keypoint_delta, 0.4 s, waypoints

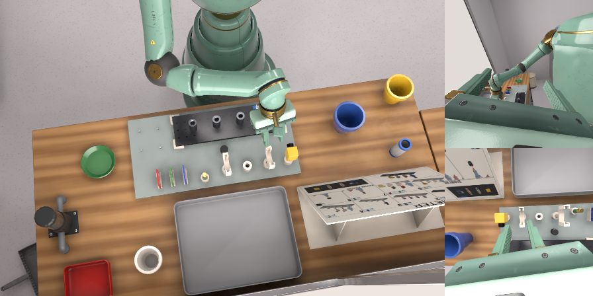R 150 1178 391, 12 93 -35, -94 -1 -33, 33. L 315 845 693, -95 7 -30, -25 42 87, 110. Base. Camera 1367, 1 96 30, 100 -1 0

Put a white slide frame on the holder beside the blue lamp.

R507559485491496477486497496 L500500500 B500500500
